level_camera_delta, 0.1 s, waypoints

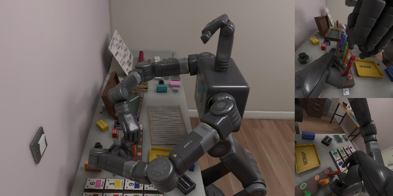R -49 802 851, 0 100 0, 52 0 -86, 11, tips 15 28 125, 15 65 125, 7 44 74, -10 40 66, -21 39 60. L -58 905 851, 73 67 12, 16 0 -99, 11, tips 15 -29 124, 15 -66 125, 7 -44 73, -10 -39 64, -22 -39 59. Base. Camera 980, 1 56 83, 100 -2 0

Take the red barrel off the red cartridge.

R500499500500500500499t500501500i501500500m500500500r500499499l501500499 L480478497500501500501t500500500i500500500m500500500r500499501l500500501 B500500500
